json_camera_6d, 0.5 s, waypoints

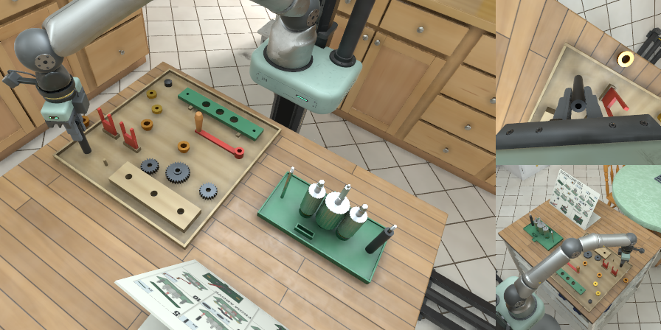R -403 -80 783, -10 58 81, -2 -82 58, 19. Base. Camera 718, 10 -58 -81
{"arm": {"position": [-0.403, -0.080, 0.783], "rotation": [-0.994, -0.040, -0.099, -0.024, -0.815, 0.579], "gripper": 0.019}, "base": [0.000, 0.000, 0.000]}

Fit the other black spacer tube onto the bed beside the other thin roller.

{"arm": {"position": [-0.282, -0.133, 0.668], "rotation": [-0.994, -0.042, -0.100, -0.024, -0.815, 0.580], "gripper": 0.000}, "base": [0.000, 0.000, 0.000]}
